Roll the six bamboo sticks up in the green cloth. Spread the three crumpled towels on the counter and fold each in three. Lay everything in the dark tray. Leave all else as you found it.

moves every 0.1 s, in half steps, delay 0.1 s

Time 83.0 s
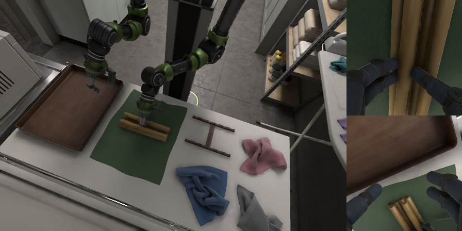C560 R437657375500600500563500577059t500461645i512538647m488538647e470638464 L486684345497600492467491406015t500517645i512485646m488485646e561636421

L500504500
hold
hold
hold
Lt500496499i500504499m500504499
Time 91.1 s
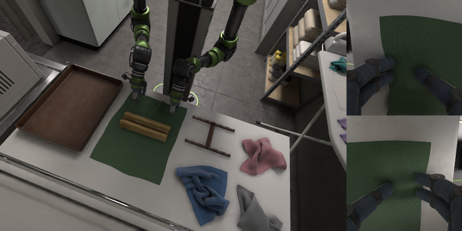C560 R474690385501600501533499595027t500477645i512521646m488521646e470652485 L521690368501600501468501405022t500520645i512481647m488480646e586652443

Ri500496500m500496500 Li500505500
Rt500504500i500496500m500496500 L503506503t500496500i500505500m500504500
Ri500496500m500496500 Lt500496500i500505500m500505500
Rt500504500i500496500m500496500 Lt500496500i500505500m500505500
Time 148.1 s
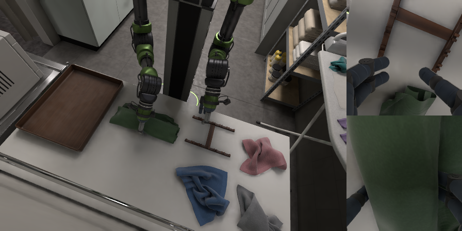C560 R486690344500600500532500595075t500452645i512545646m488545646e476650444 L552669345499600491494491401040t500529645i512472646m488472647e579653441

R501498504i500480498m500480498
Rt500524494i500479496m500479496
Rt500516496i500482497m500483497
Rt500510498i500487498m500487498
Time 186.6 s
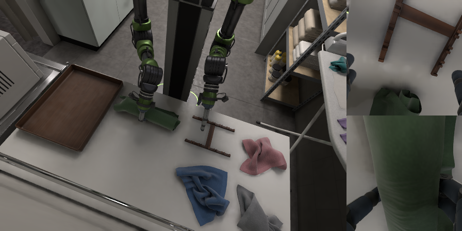C560 R485687355501600500538500593043t500471644i512532646m488532646e475652453 L551669348498599486493486401126t500575645i512426647m488426646e582652448

R501492502
hold
hold
hold
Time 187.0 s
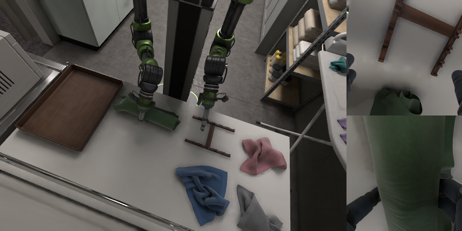C560 R485687355501600500538500593043t500471644i512532646m488532646e475652453 L551669348498599486493486401126t500575645i512426647m488426646e582652448

hold
hold
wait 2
R499496502498500501500
R499494502
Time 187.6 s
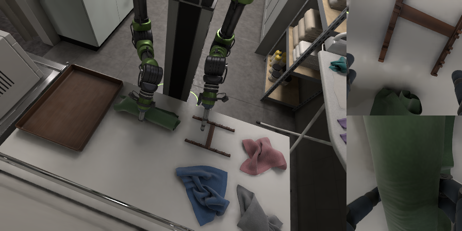C560 R485687355500600500538500593043t500471644i512532646m488532646e475652453 L551669348498599486493486401126t500575645i512426647m488426646e582652448

R501492502495500503500
R501490502493500504500
R501490502491500504500
R499488504488500503500
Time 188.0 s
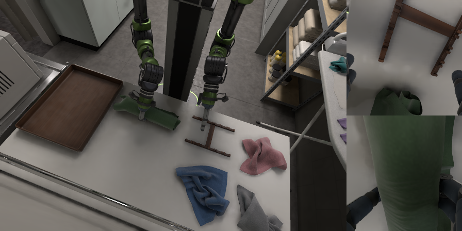C560 R485685354498600496537504593043t500471644i512532646m488532646e475652455 L551669348498599486493486401126t500575645i512426647m488426646e582652448

R499486504486500504500
R499482504483500507500
R497482503483500507500
R497482503483502507500
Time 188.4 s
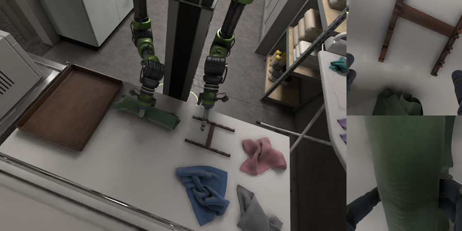C560 R485684355496599488537512592043t500471644i512531646m488532646e474653459 L551669348498599486493486401126t500575645i512426647m488426646e582652448

R497482503483502507500
R497484503484502508500i500475493
R497484503486502508500m500475493
R495484503486504508500
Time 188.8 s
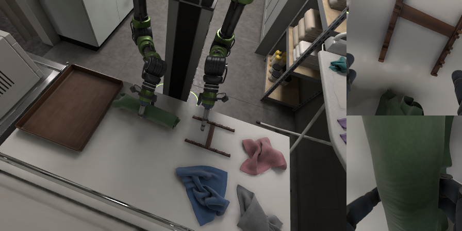C560 R484681354491597477537524589043t500472644i512531646m488532647e473653463 L551669348498599486493486401126t500575645i512426647m488426646e582652448

R495482503485504506500
R493482504483504507500
R492484502483506507500
R491486504486506508500
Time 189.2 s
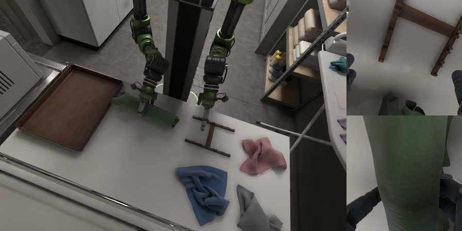C560 R483678354486594469539534586043t500472644i512531646m488532647e472653467 L551669348498599486493486401126t500575645i512426647m488426646e582652448

R490484503486508508500
R488484503485508506500t500527490
R488486503485508506500
R486486504487508506500
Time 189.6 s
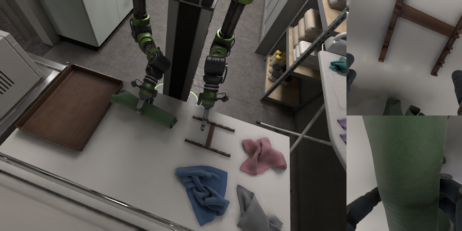C560 R481676354480590461541543580043t500472644i512531647m488532647e472653470 L551669348498599486493486401126t500575645i512426647m488426646e582652448

R488486503487508507500
R488486501489508505500t500524491i500477493m500476493
R490488503491506504500t500514495i500484495m500483495
R492490502493506504500
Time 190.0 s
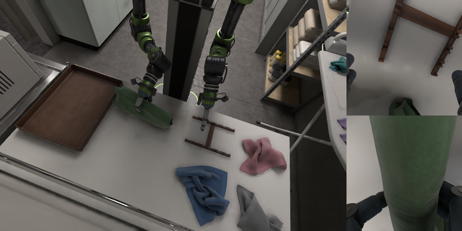C560 R479674354475586456543550575011t500489639i512517644m488519644e471653471 L551669348498599486493486401126t500575645i512426647m488426646e582652448

R495494503495504503500t500514495i500483495m500482494
R497496503t500516494i500482494m500481493
hold
R499496502498500501500t500517493i500481493m500480493
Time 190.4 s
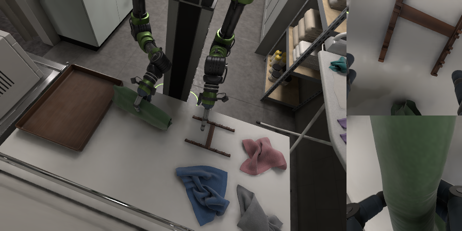C560 R478673354473585455543553573011t500489641i512517645m488518645e471653472 L551669348498599486493486401126t500575645i512426647m488426646e582652448

Rt500517492
Rt500518491m500480492
Rt500519491i500481492m500479492
hold
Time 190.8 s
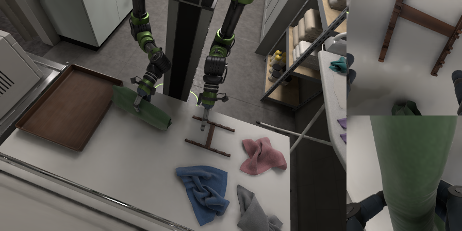C560 R478673354473585454543553573011t500488641i512516645m488518645e471653472 L551669348498599486493486401126t500575645i512426647m488426646e582652448

hold
hold
hold
hold
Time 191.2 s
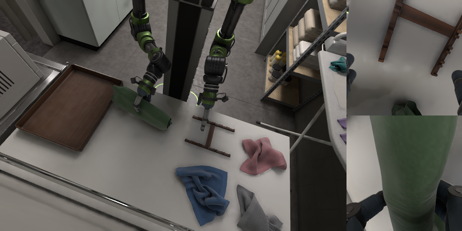C560 R478673354473585454543553573011t500488641i512516645m488518646e471653472 L551669348498599486493486401126t500575645i512426647m488426646e582652448

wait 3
R499492502499502498500
R499486502497502497500i500480492
R494474502496504493500
R488466503493506489500
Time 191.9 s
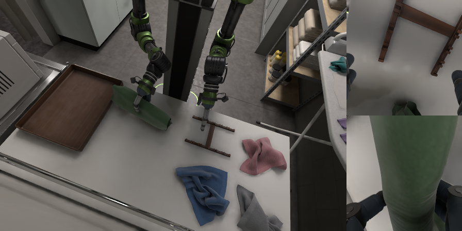C560 R477672354474585454545553572011t500488641i512516645m488518646e471653472 L551669348498599486493486401126t500575645i512426647m488426646e582652448

R480464503493510489500
R474468505494514491500
R466476505497518495500
R462482506497522497500t500520490
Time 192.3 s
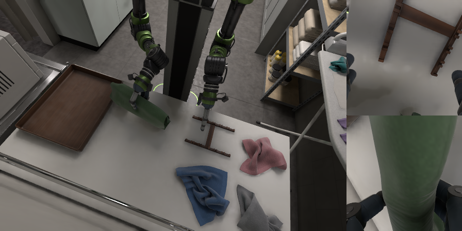C560 R474667354476584452552553567011t500488641i512516645m488518646e471653472 L551669348498599486493486401126t500575645i512426647m488426646e582652448

R458488507499522498500
R456490507500522500500
R455492508501522502500
R453492508501522502500
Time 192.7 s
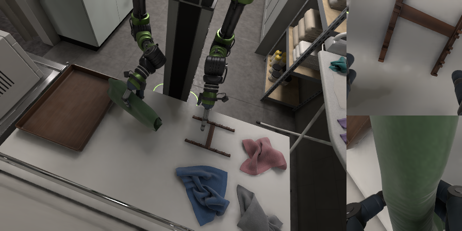C560 R466665355471585455561552559011t500489641i512516645m488518646e472653470 L551669348498599486493486401126t500575645i512426647m488426646e582652448

R453494508501524502500
R453494508501522502500
R453496508501522502500
R453496510500522500500
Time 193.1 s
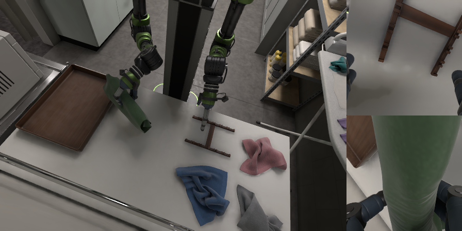C560 R457665356464584460568553551011t500489641i512516645m488518646e472653468 L551669348498599486493486401126t500575645i512426647m488426646e582652448

R453496510500522500500
R453496510500522500500
R453496508500522500500
R455498508500522500500
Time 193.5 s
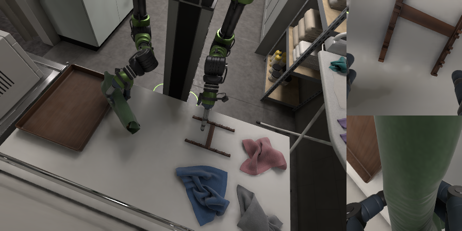C560 R448664358459585466575553540011t500489641i512516645m488517646e472653465 L551669348498599486493486401126t500575645i512426647m488426646e582652448

R455498508500522500500
R455496510500522500500
R453496510501524502500
R453498510501522502500
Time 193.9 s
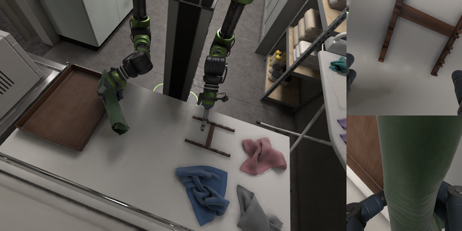C560 R440664359455585471579552531011t500489641i512516645m488517646e472653462 L551669348498599486493486401126t500575645i512426647m488426646e582652448

R453498508500522500500
R453496508500522500500m500481492
R453496510500522500500i500483493
R453496510500522500500t500518491
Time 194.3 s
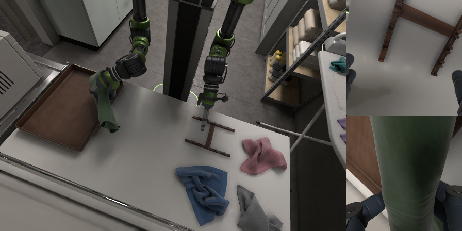C560 R432665360452585478583553520005t500491641i512513644m488514645e472652458 L551669348498599486493486401126t500575645i512426647m488426646e582652448

R453496510500522500500
R451496511500522500500
R451496511501522502500
R449496511499522502500
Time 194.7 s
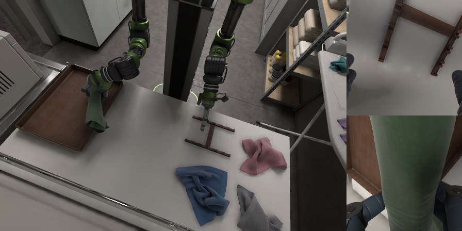C560 R423664362449585485585552509005t500491641i512512644m488513645e471652454 L551669348498599486493486401126t500575645i512426647m488426646e582652448

R449498511500522500500
R447498512500522500500
R447496512500522500500
R445498512500522500500
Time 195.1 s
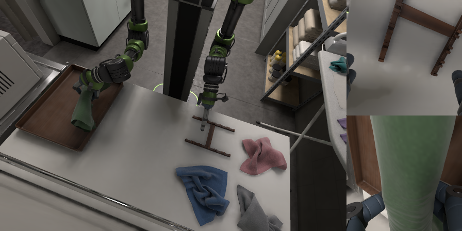C560 R412665364447585493585553496005t500491641i512512644m488513645e469651450 L551669348498599486493486401126t500575645i512426647m488426646e582652448

R445498512498522501500
R445500512500522500500i500483493
R446500514501522502500
R443498513501522502500
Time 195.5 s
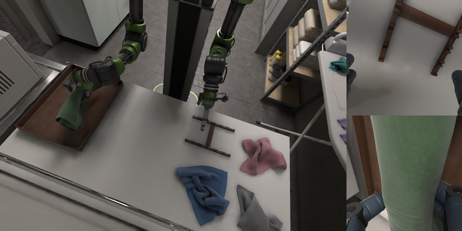C560 R403665366447585499584552485005t500491641i512512644m488513645e466650445 L551669348498599486493486401126t500575645i512426647m488426646e582652448

R444500515500522500500
R443500513498522501500
R448502514500520500500
R454500512500516500500
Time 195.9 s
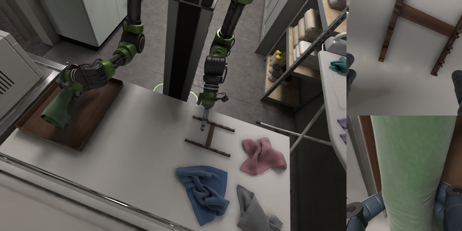C560 R393666368447585506581553474005t500491641i512512644m488513645e462648440 L551669348498599486493486401126t500575645i512426647m488426646e582652448

R465498509500512500500
R475498509500508500500
hold
hold
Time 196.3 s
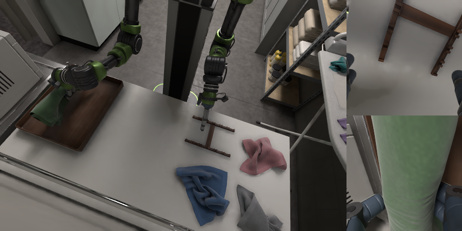C560 R387666370448585510579552469005t500491641i512512644m488513645e460647438 L551669348498599486493486401126t500575645i512426647m488426646e582652448

hold
hold
hold
hold
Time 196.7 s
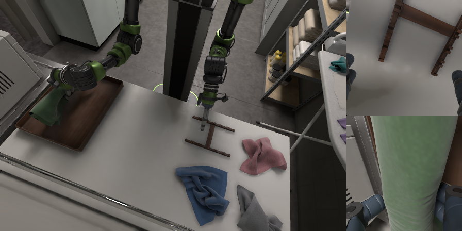C560 R387666370448585510579553469005t500491641i512512644m488513645e460647438 L551669348498599486493486401126t500575645i512426647m488426646e582652448

hold
hold
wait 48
R501500502
R499504502
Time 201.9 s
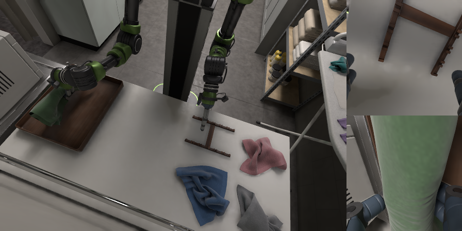C560 R387666370448585510579553469004t500491641i512512644m488513645e460647438 L551669348498599486493486401126t500575645i512426647m488426646e582652448

R497512505
R497518505
R497526505
R499532504
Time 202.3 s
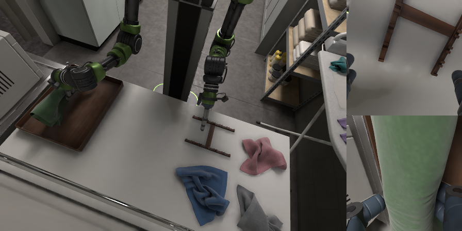C560 R386669370448585510579553469004t500491641i512512644m488513645e460647439 L551669348498599486493486401126t500575645i512426647m488426646e582652448

R501534504502500499500
R503534503504502499500
R510530499506500498500
R517528495506500498500
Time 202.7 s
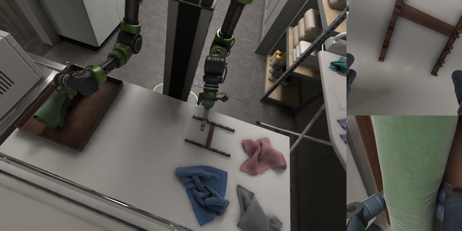C560 R386676371448585512579553469004t500491641i512512644m488513645e460647439 L551669348498599486493486401126t500575645i512426647m488426646e582652448

R525524493
R527520493504500499500
R531516492
R532512489503500497500
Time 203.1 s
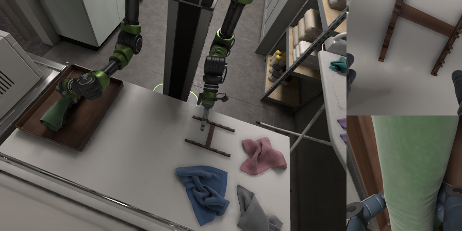C560 R390680369449585514580553471004t500491641i512512644m488513645e461647438 L551669348498599486493486401126t500575645i512426647m488426646e582652448

R534510489
R534508489
R536508488
R537506490502500499500i500483493
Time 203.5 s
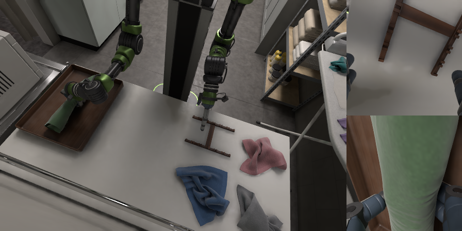C560 R396683367449585515580553471004t500491641i512512644m488513645e462647437 L551669348498599486493486401126t500575645i512426647m488426646e582652448

R537506490501500498500
R535508491501500496500t500518490
R534506489500500494500
R536504488
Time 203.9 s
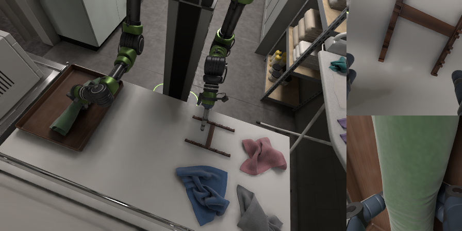C560 R403684365451586516581551472004t500491641i512512644m488513644e464646435 L551669348498599486493486401126t500575645i512426647m488426646e582652448

R536502488500500494500
R537502490498500494500
R537502490498500492500
R535502491498500492500
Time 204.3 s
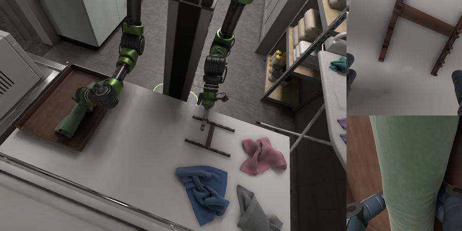C560 R408685363453587516582549472004t500491641i512512644m488513644e465646434 L551669348498599486493486401126t500575645i512426647m488426646e582652448

R533502491498500492500
R529502492498500492500
R523502494
R515502496498500494500
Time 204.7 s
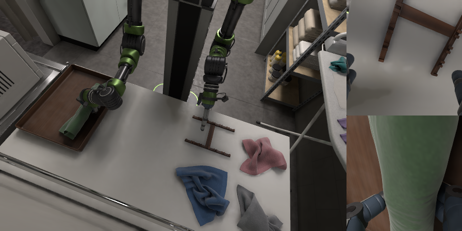C560 R414685361457589515584545471004t500491641i512512644m488513645e466646433 L551669348498599486493486401126t500575645i512426647m488426646e582652448

hold
R504502501
hold
hold
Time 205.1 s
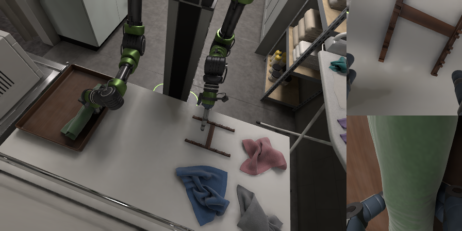C560 R415685361458590514585544471004t500491641i512512644m488513645e466646433 L551669348498599486493486401126t500575645i512426647m488426646e582652448

hold
R499502502499500498500t500518491
R497500503499500496500t500506497i500494498m500494497
R495500503498500494500t500482504i500516502m500515502
R495500503498500494500t500467505i500531503m500530502
R495498503497500495500t500462504i500533502m500533502
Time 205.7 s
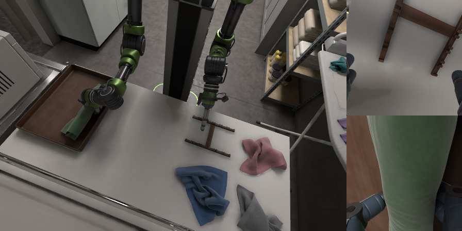C560 R415686361460591514586542471016t500485643i512518645m488518645e466646433 L551669348498599486494486401126t500575645i512426647m488426646e582652448

R495496503t500474501i500529499m500525500
R495496505498500494500t500489499i500521497m500512499
R495500505t500498500i500516498m500508499
R495500503499500496500m500505499
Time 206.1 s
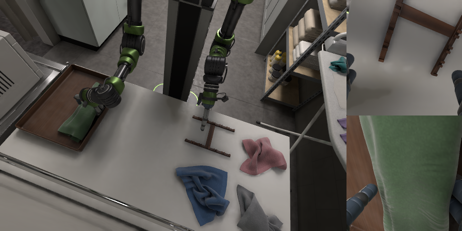C560 R414685361463592513587539470075t500454645i512547646m488545646e465646434 L551669349498599486493486401126t500575645i512426647m488426646e582652448

R497500503499500496500m500504500
R497500503499500496500i500507500m500502500
R497500505499500496500i500505501
R495498505497500497500i500502501m500499501
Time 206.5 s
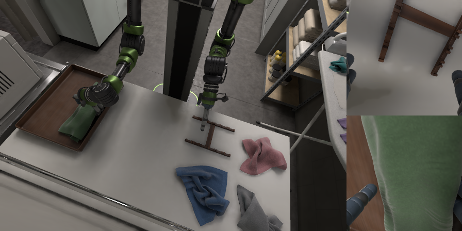C560 R413685361465593512588537470079t500454646i512552645m488549646e465646434 L551669348498599486493486401126t500575645i512426647m488426646e582652448

R495498505497500497500i500501501m500498501
R495498503499500496500i500499501m500497501
R495498503499500496500i500497501m500496500
R495498503499500496500i500495501m500495500
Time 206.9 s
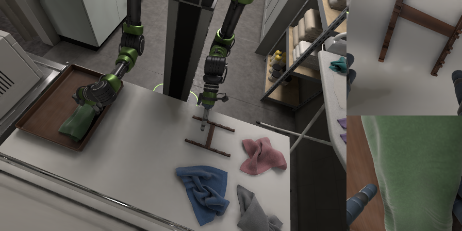C560 R413685361468594511589534470080t500454646i512553646m488549647e464646434 L551669348498599486494486401126t500575645i512426647m488426646e582652448

R495496503499500496500i500494500m500495500
R495496503499500496500i500494500
R495496503499500496500i500495500m500496500
Ri500496500
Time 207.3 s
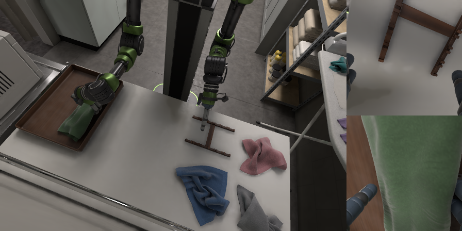C560 R412684362470595510590532470075t500454646i512547647m488545647e464646434 L551669348498599486493486401126t500575645i512426647m488426646e582652448

hold
Ri500499500
Rm500499500
hold
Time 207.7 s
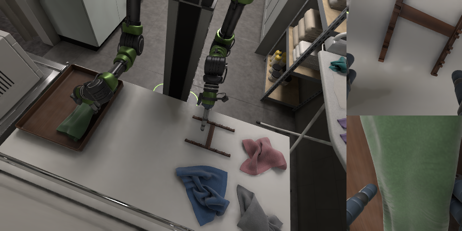C560 R411684362471595510590531469073t500454646i512545647m488544647e463646434 L551669348498599486493486401126t500575645i512426647m488426646e582652448

Rm500500499
R504492501
R508482500
R514466498m500501500
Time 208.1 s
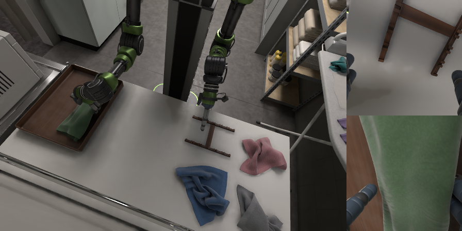C560 R412683362471595510590531469073t500454646i512545647m488544646e464646434 L551669348498599486493486401126t500575645i512426647m488426646e582652448

R520452497498498499500
R526438495497494495500
R532430496497486490500
R540432494496478486500
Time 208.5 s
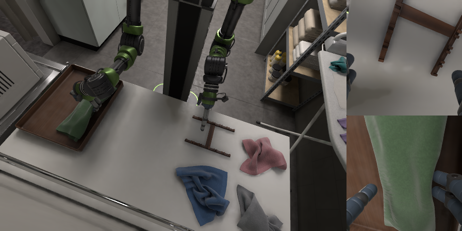C560 R417672360474596507593527474074t500454646i512545647m488544646e464646434 L551669348498599486493486401126t500575645i512426647m488426646e582652448

R548442494498470486500
R550454493499466488500
R551462491499464488500
R551470491499464490500
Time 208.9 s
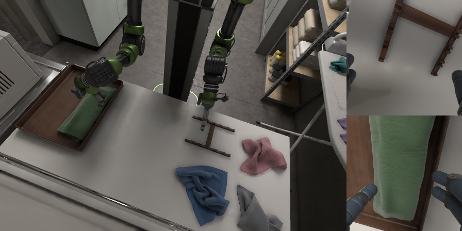C560 R425665359479598502597521490074t500454646i512545647m488544646e466646435 L551669348498599486493486401126t500575645i512426647m488426646e582652448

R551474491499464490500
R553478490500464492500
R553482490500464492500
R559486489500464492500
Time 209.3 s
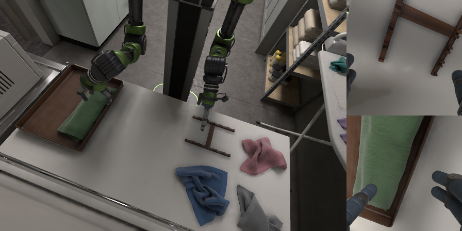C560 R435660356485599498598515515074t500454646i512545647m488544646e468647436 L551669348498599486493486401126t500575645i512426647m488426646e582652448

R561490488500464494500
R565492487500464494500
R567494487500464494500
R571496486501462496500
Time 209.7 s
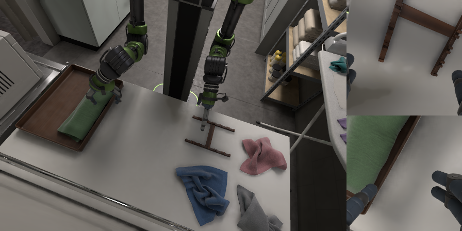C560 R447659353490599496592511536073t500454646i512545647m488544646e471648438 L551669348498599486493486401126t500575645i512426647m488426646e582652448

R571496486501464496500
R567496487501466498500
R561496488501470496500
R545498492501478498500
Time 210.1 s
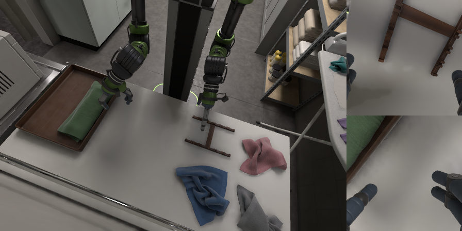C560 R459659351492600495583509555073t500454646i512545647m488544646e473648438 L551669348498599486493486401126t500575645i512426647m488426646e582652448

R531498494499484498500
R516498498
hold
hold
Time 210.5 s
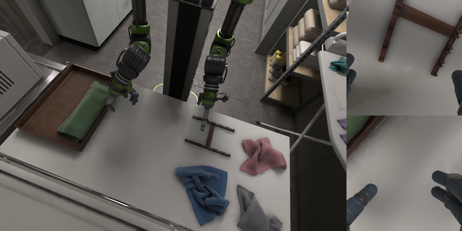C560 R462659350493600494580509559073t500454646i512545647m488544646e474648438 L551669348498599486493486401126t500575645i512426647m488426646e582652448

hold
R493500504500504500500
R483500505500508500500
R465500507501518502500
R447498510499526502500
